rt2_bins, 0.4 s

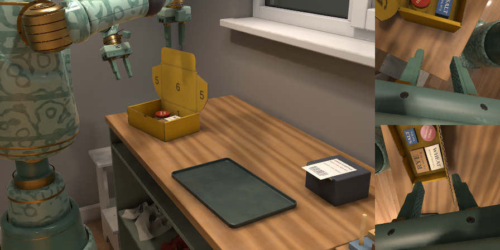R 538 62 307, 0 1 -100, 99 17 0, 45. L 416 263 165, 9 -46 -88, -98 -19 0, 43. Base. Camera -186 -1369 605, 44 83 -35, 88 -48 -3

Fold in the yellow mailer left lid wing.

0 136 129 96 128 128 128 151 198 115 139 78 119 127 156 128 128 128
